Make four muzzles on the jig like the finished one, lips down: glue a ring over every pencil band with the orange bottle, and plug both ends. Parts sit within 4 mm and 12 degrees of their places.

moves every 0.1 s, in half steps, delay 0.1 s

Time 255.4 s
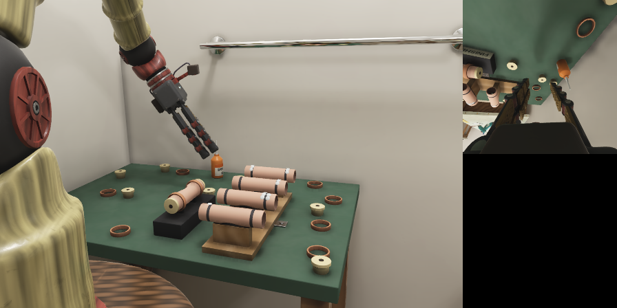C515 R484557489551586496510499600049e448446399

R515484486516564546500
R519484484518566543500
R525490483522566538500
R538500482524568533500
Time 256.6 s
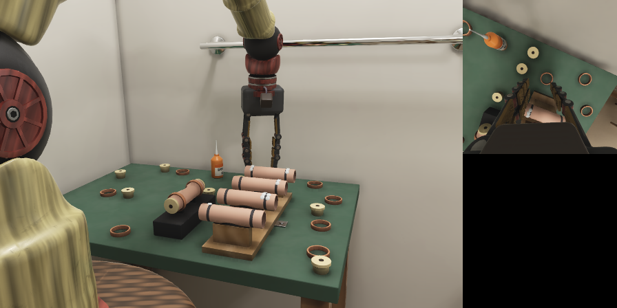C515 R518567480499600509600501501049e482444390

R514522492499520498500
R504514500
R501504502
hold
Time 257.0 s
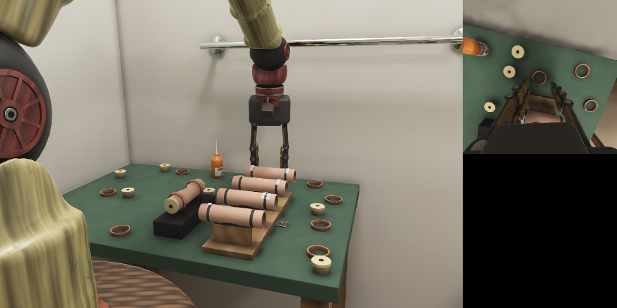C515 R521572479501600509599500488049e484446391

hold
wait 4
R496496498
R495496499
hold
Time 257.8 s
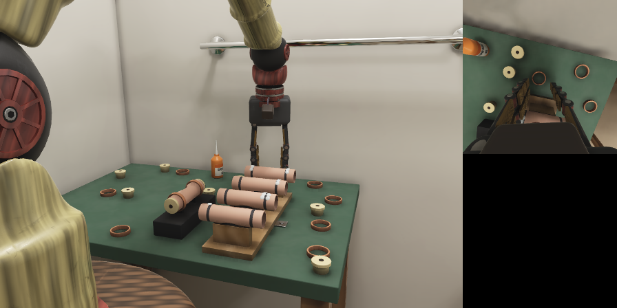C515 R521572479501600509599500489049e484447391

hold
hold
R499502505
R499510514
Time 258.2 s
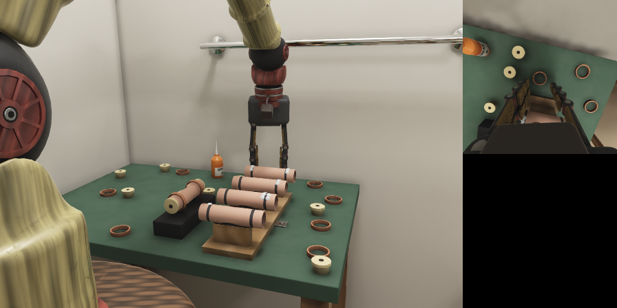C515 R520572479501600509599500489049e484447391

R498522517
R497526515
R498522508
R499512503500500500481
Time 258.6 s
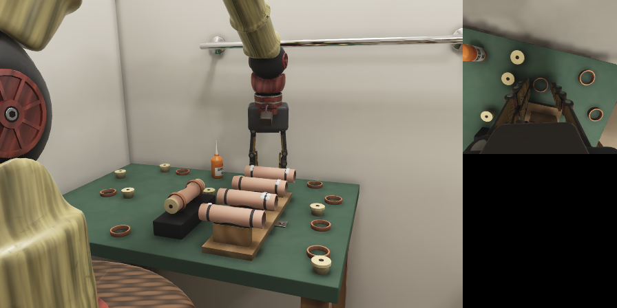C515 R520577483501600508599500489049e485451395

R499504498
Re504496514
hold
hold
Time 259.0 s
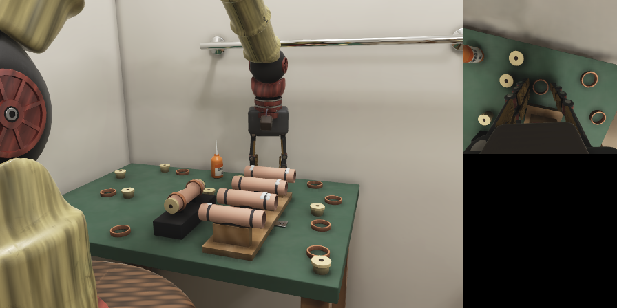C515 R520579483501600508599500489049e485452396

hold
hold
hold
hold
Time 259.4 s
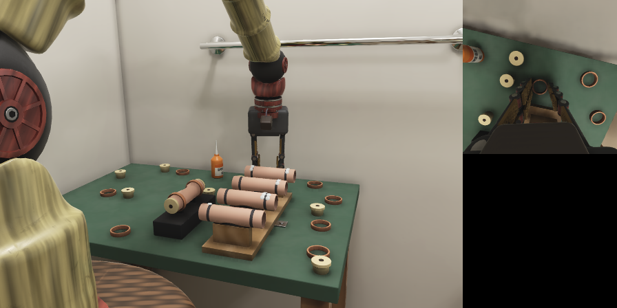C515 R520579483501600508599500489036e485452396

hold
R498496497502500499490
hold
hold
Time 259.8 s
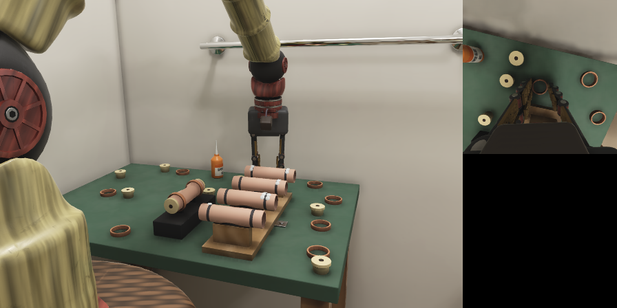C515 R520579483501600509599500489036e485452396

hold
hold
hold
hold
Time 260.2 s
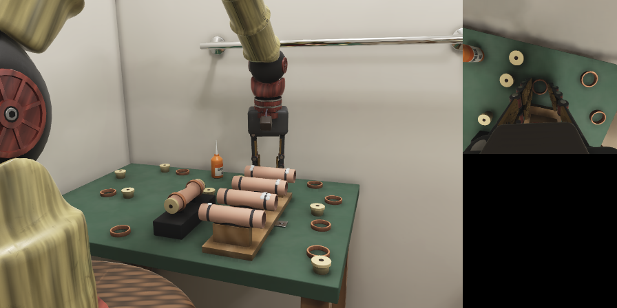C515 R520579483501600509599500489036e485451396

R499488498
R498476497
R494462485
R492454470500504500500
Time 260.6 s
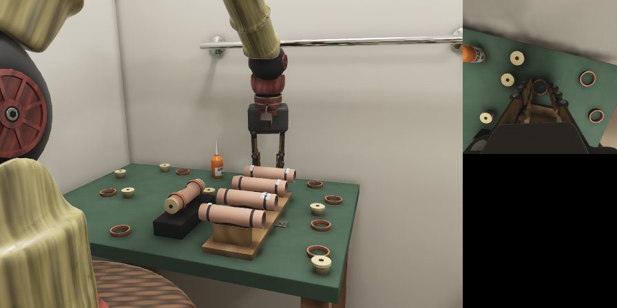C515 R520576483501600509599500489036e485450395

R502456464506514499500
R521462472512526497500
R539468487516542495500
R548468499514556496500
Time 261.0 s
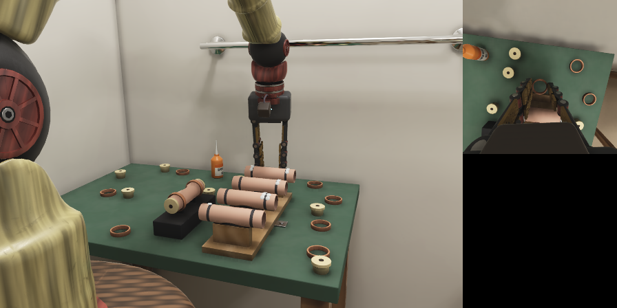C515 R523568477504599515597500476036e483442388

R534458487501566502500
R512446465484570509500
R499436443473568521500
R502436429466566534500
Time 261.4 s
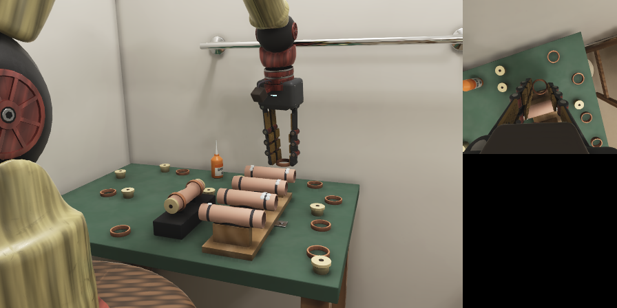C515 R529561474508599512580501439036e484438385

R524444430467564543500
R549450437472562547500
R564458439477560548500
R570460441483560550500
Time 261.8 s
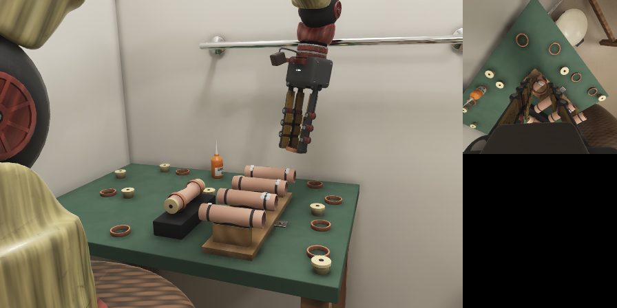C515 R535549460478597491539501408036e494440385

R562468443489556553500
R551478445493552555500
R530500448498544557500
R509520453501536557500
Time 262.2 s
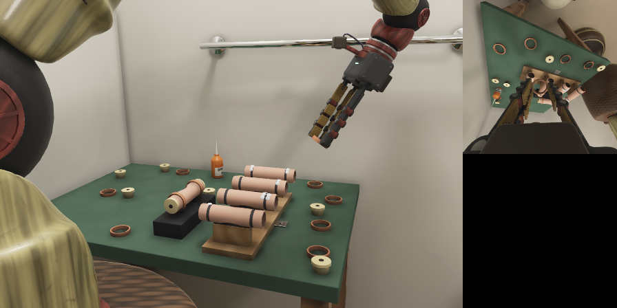C515 R548544449443582500501500400036e514450381

R488542456505528560500
R478552459509524559500
R472558461512524560500
R471558462515524558500
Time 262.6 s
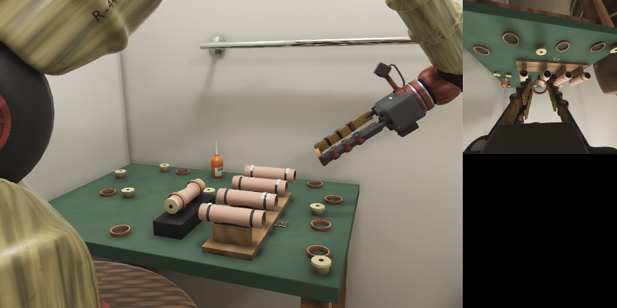C515 R546553441416552516481500402036e529463375

R465556465516522555500
R462552471517520548500
R459542482512514537500
R461532493510510524500
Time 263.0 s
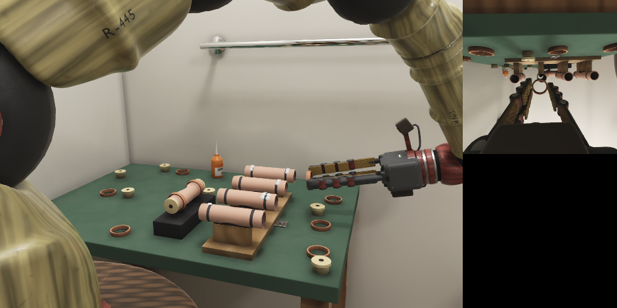C515 R541563435407520532467500405036e538480370

R466518501
R475508505502502503500
R488500503
hold
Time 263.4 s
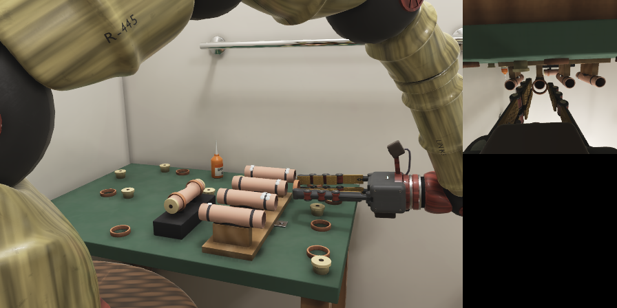C515 R534568435407508537463500407036e538485371

hold
hold
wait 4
R495494499
R493494500499498498500
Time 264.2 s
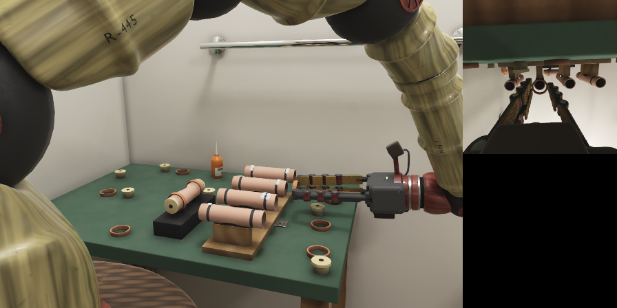C515 R534569435407508537463500407036e538485371

R488494503
R484494505
R481496504
R481496504
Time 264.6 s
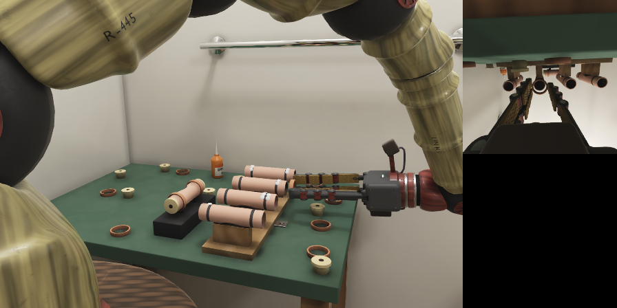C515 R532568436407509536464500407036e537484372

R484496505
R489496504
hold
hold
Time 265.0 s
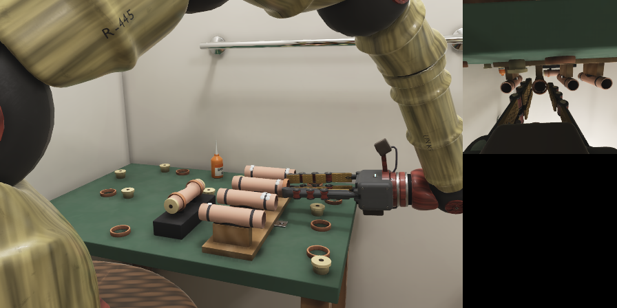C515 R529568437407509536464500407036e536483373

hold
R491496501
R483496503
R478496506
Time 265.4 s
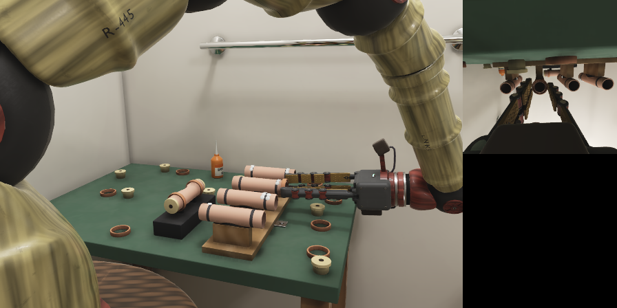C515 R528568438407509536464500407036e535483373

R480496505
R487496501
hold
hold
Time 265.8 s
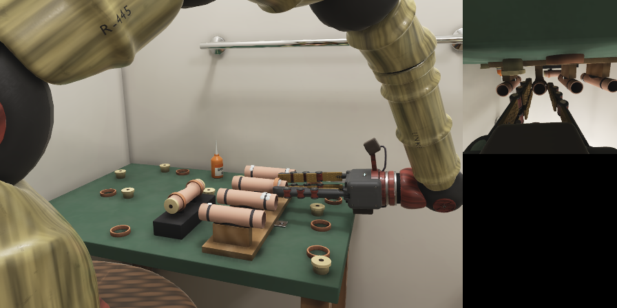C515 R525568439407509536464500407036e534481374

hold
R501496497
hold
hold
hold
R498496497502500499514
R496496498
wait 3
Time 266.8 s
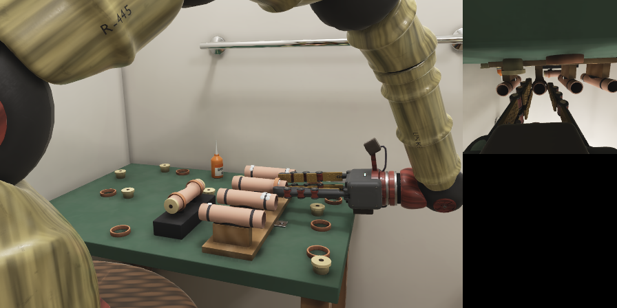C515 R525568439407509536464500407036e534481374

hold
hold
hold
hold
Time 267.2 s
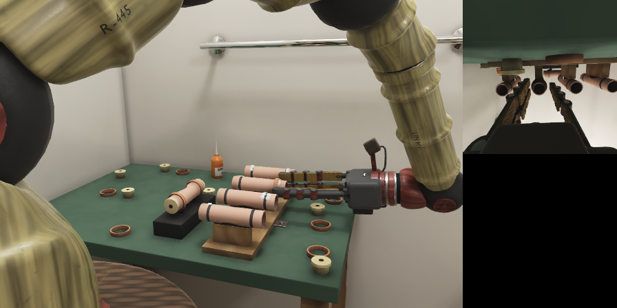C515 R525568439407509536464500407049e534481374

hold
R501496497
R507492496
R515488494499500498500
R529484494496500489500
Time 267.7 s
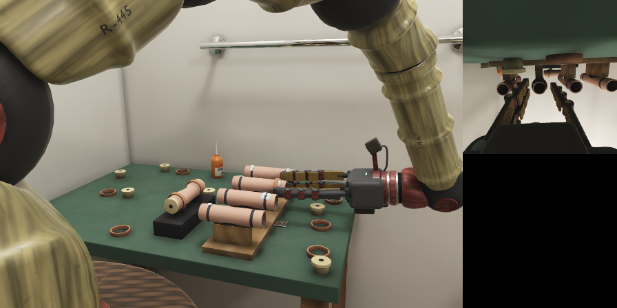C515 R526568439407509536464500407050e534481374

R540482497490500476500
R547482509485500458500
R547484521478500443500
R546488531474500432500
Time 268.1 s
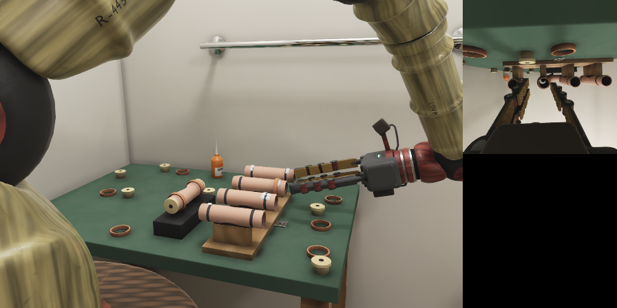C515 R535565439411531535464500407050e533474372

R543492533471500427500
R541494534470500425500
R540496537470500425500
R540498537470500425500
